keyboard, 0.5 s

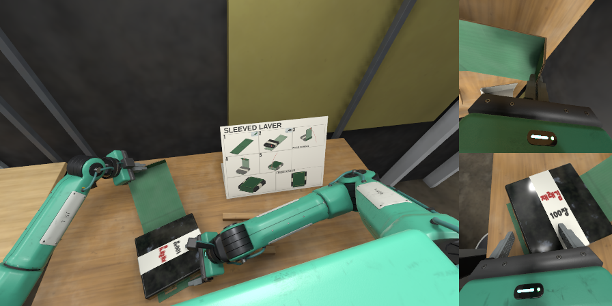R -118 683 157, -65 75 -7, -21 -10 97, 94. L -334 601 467, 35 73 58, -41 -44 80, 2. Base. Camera 736, 0 74 67, 100 0 0

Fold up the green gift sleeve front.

L> d28 r61 s55 i17 j9 x2
